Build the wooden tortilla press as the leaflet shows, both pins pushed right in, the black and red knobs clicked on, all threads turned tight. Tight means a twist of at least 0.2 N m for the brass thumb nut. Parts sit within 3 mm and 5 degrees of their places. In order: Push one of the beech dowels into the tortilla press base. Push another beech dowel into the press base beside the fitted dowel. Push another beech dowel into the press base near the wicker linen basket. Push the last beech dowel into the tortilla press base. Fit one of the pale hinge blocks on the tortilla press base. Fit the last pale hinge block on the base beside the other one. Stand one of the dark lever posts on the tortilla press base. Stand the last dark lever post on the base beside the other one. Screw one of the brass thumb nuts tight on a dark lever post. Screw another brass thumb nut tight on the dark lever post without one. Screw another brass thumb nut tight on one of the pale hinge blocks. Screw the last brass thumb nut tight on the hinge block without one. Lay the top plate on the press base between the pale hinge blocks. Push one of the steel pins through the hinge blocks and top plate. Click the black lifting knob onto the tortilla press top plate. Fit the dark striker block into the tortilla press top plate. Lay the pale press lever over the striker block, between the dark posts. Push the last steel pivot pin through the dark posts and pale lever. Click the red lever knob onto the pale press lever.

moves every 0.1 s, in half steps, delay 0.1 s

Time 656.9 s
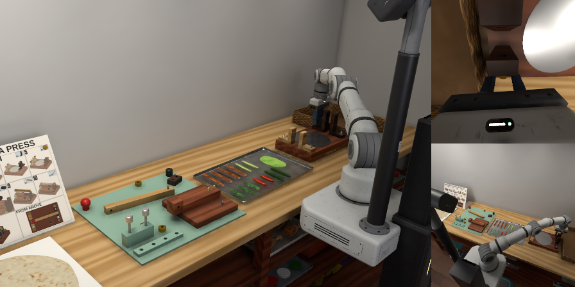C523 R630707795499600499440499420033e631633704

R500500500502386500500
R500498498500388500500
R500500500500388500500
R500500500500386500500
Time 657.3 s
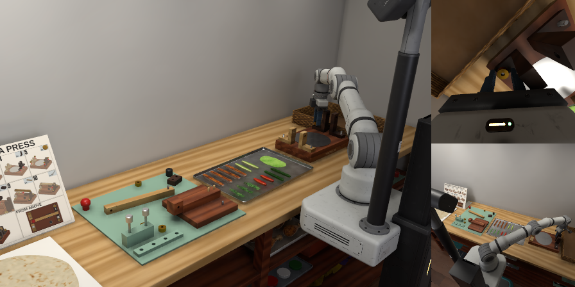C523 R630707795499600499521500402033e631633704

R500498500500386500500
R500498500500396500467
R500500500502434500500
hold
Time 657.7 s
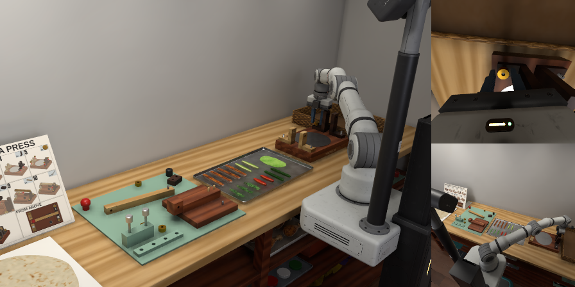C523 R630707795500600499584500445031e631634704

hold
R500498500500508500500
R500498500500548500500
R500498500500590500500
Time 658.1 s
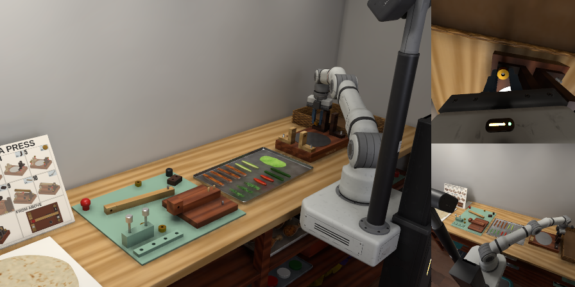C523 R630707795500600500583500444024e631632704

R500498500500608500500
R500498500500612500500
R500498500500614500500
R500498500500614500500
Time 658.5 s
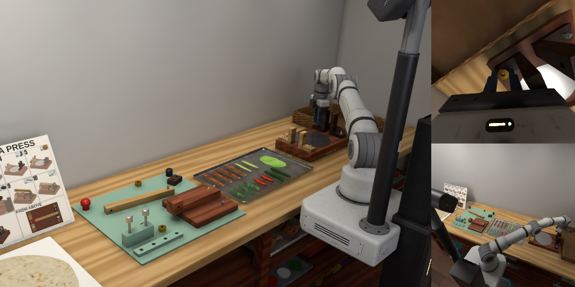C523 R630707795500600500516500401024e631632704

R500498500500612502500
R500498500500612502500
R500498500500612500500
R500498500500614500500
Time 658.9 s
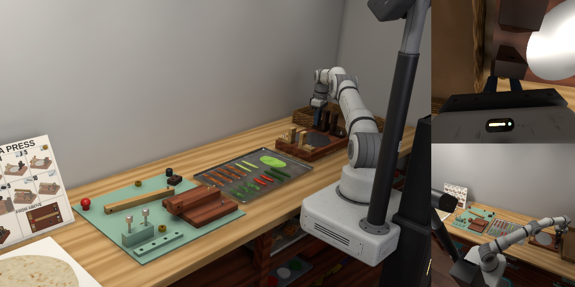C523 R630707795500600500437500422024e631632704

R500498500500614500500
R500498500500612500500
R500498500500612502500
R500498500500614502500
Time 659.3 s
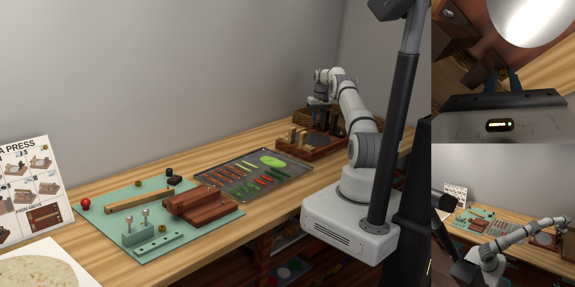C523 R630707795500600500400500495024e631633704

R500498500500614500500
R500498500500612500500
R500498500500612502500
R500498500500614502500
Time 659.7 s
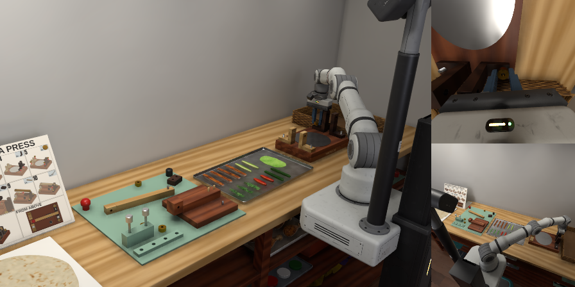C523 R630707795500600500430500572024e631633704

R500498500500614500500
R500498500500612500500
R500498500500612500500
R500498500500612500500
